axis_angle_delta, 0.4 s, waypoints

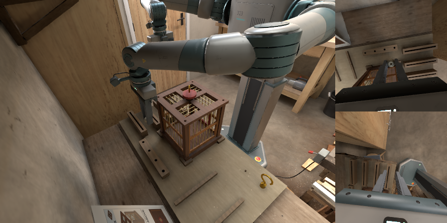R 470 -233 246, 0 0 -100, -100 -8 0, 32. L 705 58 189, 5 0 -100, 5 -100 0, 27. Base. Camera 826 526 623, -31 -69 -65, -87 48 -9

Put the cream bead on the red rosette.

right position: 0.0 0.0 0.0; rotation: -0.84 -0.12 -0.52 0.1
left position: -5.8 1.7 10.2; rotation: 0.12 -0.97 0.20 4.3; gripper: 0.0
base: -0.1 0.0 0.0
